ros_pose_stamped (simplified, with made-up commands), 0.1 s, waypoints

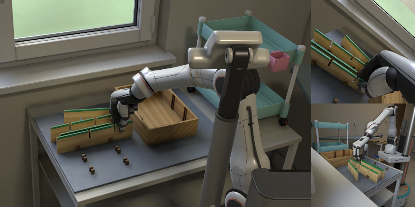R 588 351 811, -1 0 -100, 92 39 -1, 0, tips 22 57 177, 34 78 177, 9 77 178, -14 57 87, -30 57 78. Base. Camera -988 450 1945, 83 -12 -54, -8 -99 9
pose: {position: {x: 0.5883, y: 0.3514, z: 0.8108}, orientation: {x: -0.550, y: -0.835, z: 0.004, w: 0.001}}
gripper: {position: 0.0000}
thumb: {thumb_x: 0.0217, thumb_y: 0.0569, thumb_z: 0.1766}
index: {index_x: 0.0339, index_y: 0.0777, index_z: 0.1774}
middle: {middle_x: 0.0090, middle_y: 0.0774, middle_z: 0.1779}
ring: {ring_x: -0.0138, ring_y: 0.0570, ring_z: 0.0867}
little: {little_x: -0.0297, little_y: 0.0568, little_z: 0.0781}
base: {forward: 0.0000, left: 0.0000, turn_left: 0.000}

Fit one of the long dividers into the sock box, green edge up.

pose: {position: {x: 0.5884, y: 0.3515, z: 0.8118}, orientation: {x: -0.550, y: -0.835, z: 0.003, w: 0.001}}
gripper: {position: 0.0002}
thumb: {thumb_x: 0.0236, thumb_y: 0.0765, thumb_z: 0.1697}
index: {index_x: 0.0319, index_y: 0.0688, index_z: 0.1738}
middle: {middle_x: 0.0081, middle_y: 0.0671, middle_z: 0.1729}
ring: {ring_x: -0.0138, ring_y: 0.0581, ring_z: 0.0827}
little: {little_x: -0.0297, little_y: 0.0578, little_z: 0.0752}
base: {forward: 0.0000, left: -0.0006, turn_left: 0.000}
